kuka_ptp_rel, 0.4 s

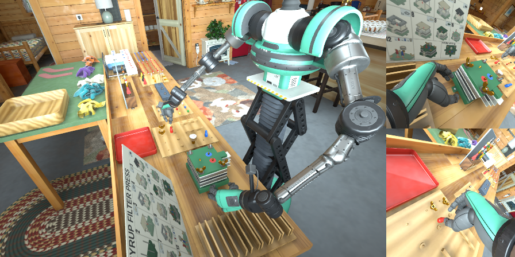R joints 30 37 -51 89 12 -97 109, 465 -291 83, -1 1 -100, 31 -95 -1, 9, tips 15 30 124, 15 64 126, 6 44 74, -10 40 66, -21 39 60. L joints 37 51 -64 59 141 -53 -30, 449 246 87, -35 -75 -56, -94 30 17, 45, tips 15 -17 124, 24 -77 125, 7 -77 125, -10 -40 66, -21 -40 59. Torso joints 439. Base. Camera 736 661 719, -33 -74 -58, -90 44 -5

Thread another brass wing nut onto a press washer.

R: PTP_REL {A1 2.02, A2 -3.14, A3 5.49, A4 -13.50, A5 1.24, A6 -1.97, A7 7.50}
R: GRIP(9.0)
L: PTP_REL {A1 -0.07, A2 -0.06, A3 0.02, A4 -0.10, A5 0.04, A6 -0.01, A7 -0.12}
L: GRIP(45.0)
